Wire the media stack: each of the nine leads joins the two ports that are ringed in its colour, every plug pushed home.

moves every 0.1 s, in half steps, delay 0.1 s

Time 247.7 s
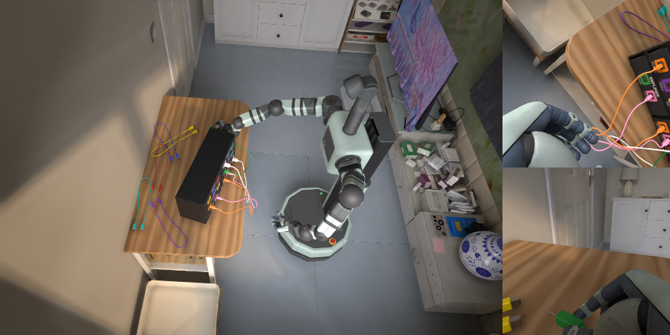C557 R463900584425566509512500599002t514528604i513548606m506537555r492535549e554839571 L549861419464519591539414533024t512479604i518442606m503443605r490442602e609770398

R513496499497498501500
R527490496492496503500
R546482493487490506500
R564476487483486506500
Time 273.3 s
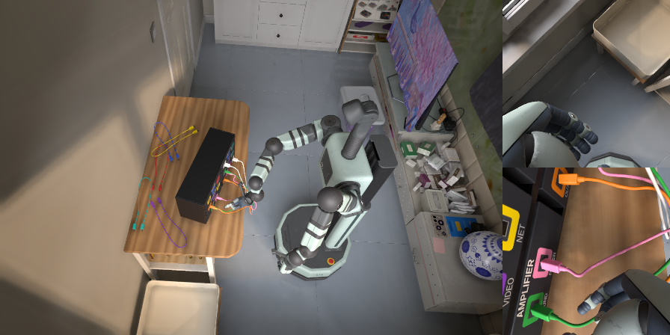C557 R490896448411529466510587547014t512521604i513558605m505536562r492534558e548840507 L555872369489574566502434575024t512479604i518442606m503443605r490442602e584762392

R527446496493472534500 L533528461459500462500
R527444498492466536500 L529526466461500467500
R528442500490462535500 L524522473468500472500
R532436511488458525500 L518516481478500480500
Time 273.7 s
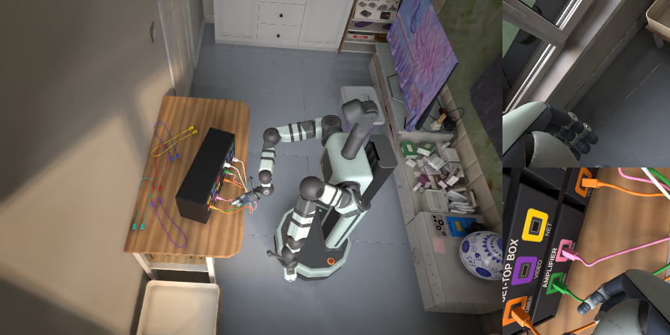C557 R497883447417503444476588540014t512521604i513558605m505536562r492534556e545830523 L563879358515591538487464592024t512479604i518442606m503443605r490442602e568772408

R535432525488456514500 L514510486486500488500
R539428542491458501500 L509502495491500494500
R545424555494460489500e535398600 L504500500
R547428564497464475500e553410610 L503498503
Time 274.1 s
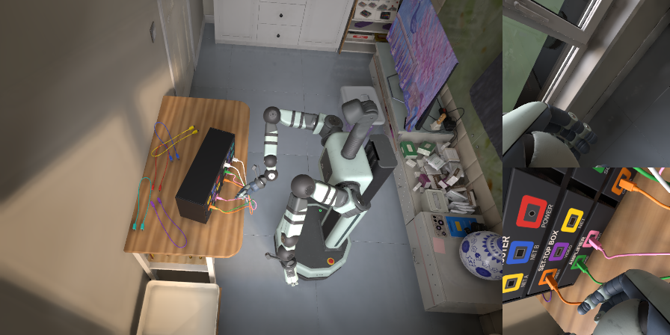C557 R506868452438493422460589523014t512521604i513558605m505536562r492534556e548805542 L565881355523593529484474595024t512479604i518442606m503443605r490442602e565775411

R545436570506468464500
R544444574513472458500
R541452575518478455500
R537456575523482453500
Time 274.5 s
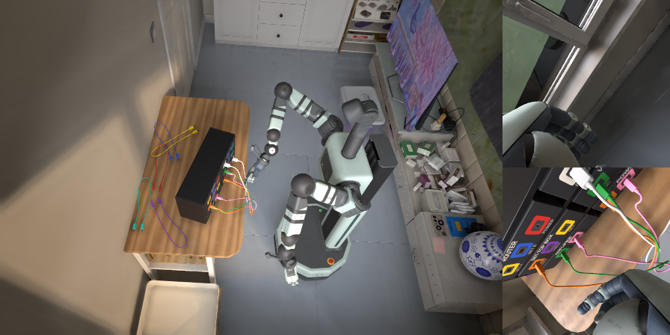C557 R515856465456507411476595520014t512521604i513558605m505536562r492534556e559792558 L565881356523593529484474595024t512479604i518442606m503443605r490442602e565775411

R532460576526486452500
R529464572527488455500
R530466570529488456500
R528466570531488454500
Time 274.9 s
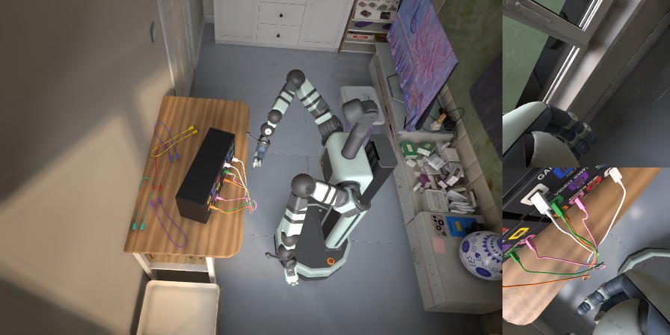C557 R523849481474535410505593535014t512521604i513558605m505536562r492534556e572781566 L565881356523593529484474595024t512479604i518442606m503443605r490442602e565775411

R527466567532488457500
R524470559530490463500
R521476549526492467500
R515482536518496477500
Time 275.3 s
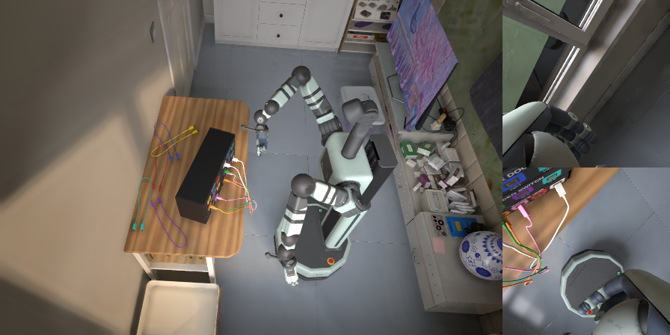C557 R530843496497559419527578556014t512521604i513558605m505536562r492534556e576771560 L565881356523593529484474595024t512479604i518442606m503443605r490442602e565775411

R511488522512498486500
R504494510
hold
R502498501501500498500
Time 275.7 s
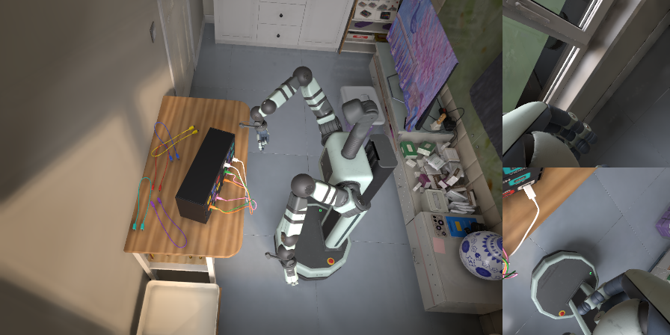C557 R532841502507566425535569564014t512521604i513558605m505536562r492534556e576767554 L565881356523593529484474595024t512479604i518442606m503443605r490442602e565775411

hold
hold
hold
hold
R503500499 L503500499
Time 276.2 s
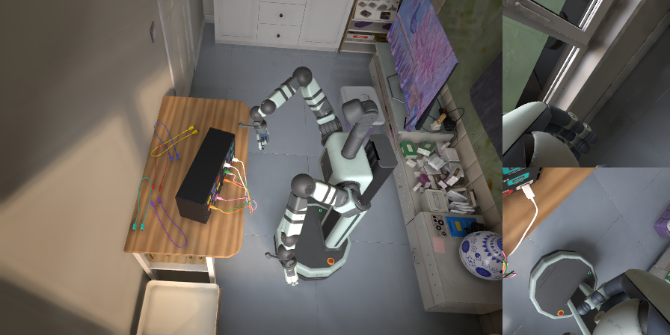C557 R532841502507566425535568564014t512521604i513558605m505536562r492534556e576767553 L566881356523593529484474595024t512479604i518442606m503443605r490442602e565775411

hold
R503500499 L503500499
L503500499
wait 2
B502500502
B506502506
B513505513
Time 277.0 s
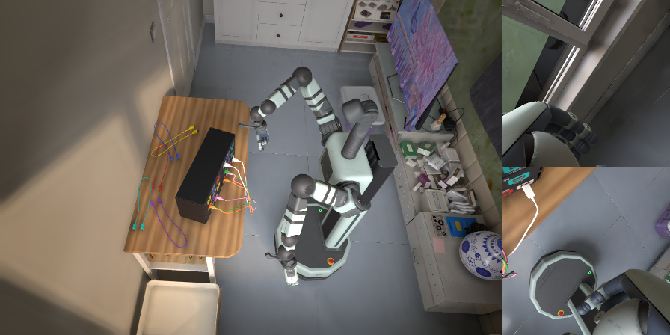C557 R532841501507566425535568564014t512521604i513558605m505536562r492534556e575767553 L566882355523593529484474595024t512479604i518442606m503443605r490442602e565775410

B520508520
B527511526
B533514532
B539516538
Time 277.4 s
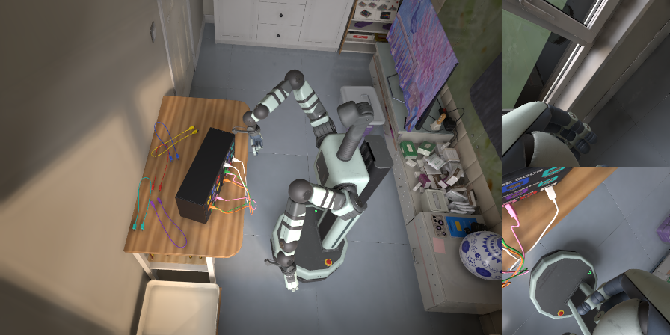C557 R523841492512566426531568566014t512521604i513558605m505536562r492534556e562767545 L564881348521593530479474594024t512479604i518442606m503443605r490442602e560776402

B543517542
B546519546
B550521550
B552522552
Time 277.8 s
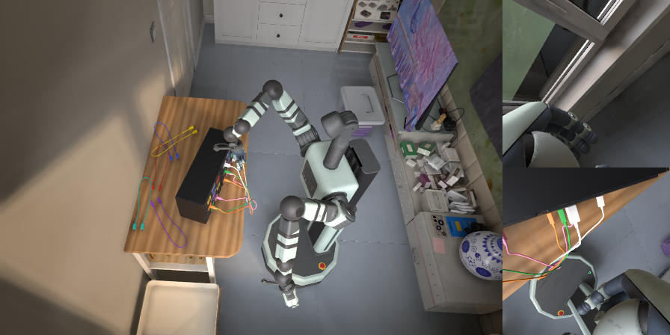C557 R503841468521566428523568569014t512521604i513558605m505536562r492534556e536767526 L563881330517593533467474591024t512479604i518442606m503443605r490442602e552776384

B554523554
B555524555
B555524555
B553523553
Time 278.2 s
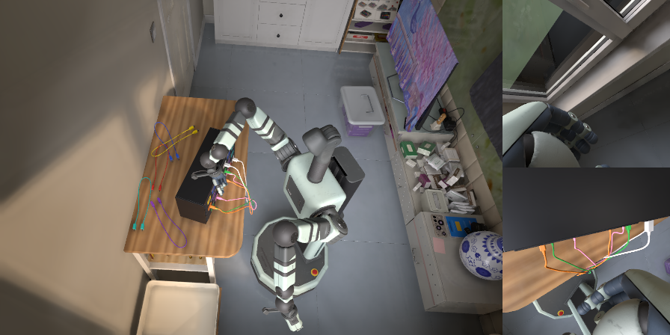C557 R480841428534566433510568572014t512521604i513558605m505536562r492534556e499767488 L564882304511593536451474583024t512479604i518442606m503443605r490442602e544775352

L506498502 B552522552
B549520548
B545519545
B541517541
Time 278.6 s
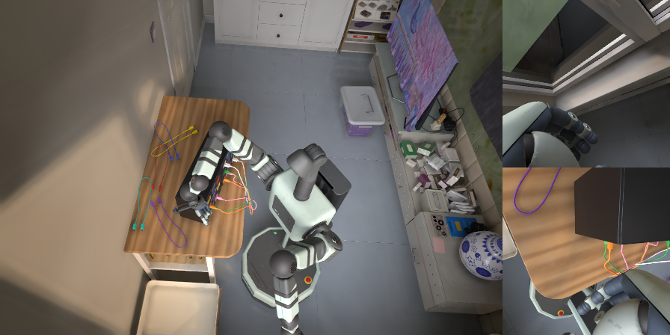C557 R467841392544566439498568573014t512521604i513558605m505536562r492534556e477767455 L569882283505593537439474575024t512479604i518442606m503443605r490442602e542775328

B536515536
B531512531
B524510524
B518507518
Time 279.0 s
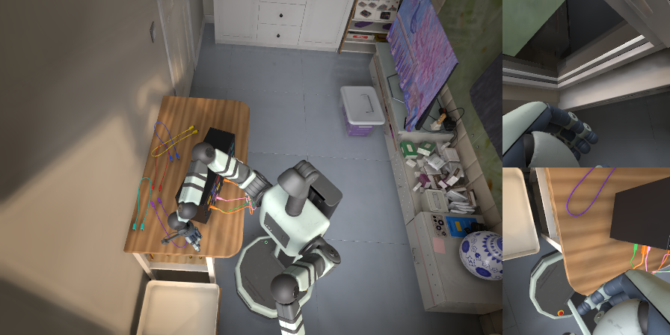C557 R462841367550566444491568573014t512521604i513558605m505536562r492534556e466767433 L575882269501593537431474568024t512479604i518442606m503443605r490442602e543775312

B511504511
hold
hold
hold
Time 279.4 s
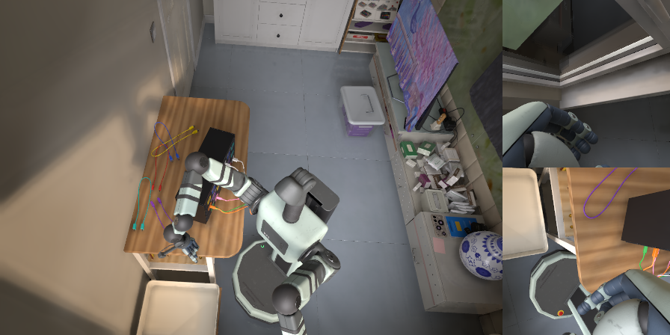C557 R461841360551566446489568572014t512521604i513558605m505536562r492534556e464767428 L577882265500593537429474566024t512479604i518442606m503443605r490442602e543775309

hold
hold
hold
hold
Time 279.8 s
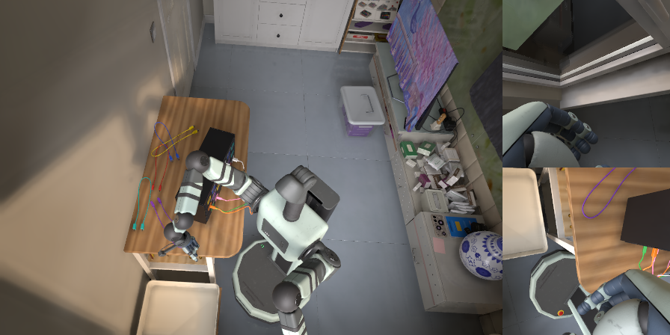C557 R461841361551566445489568572014t512521604i513558605m505536562r492534556e464767428 L577882266500593537430474566024t512479604i518442606m503443605r490442602e543775309

hold
hold
R497502507502506501500
R491506511506514502500
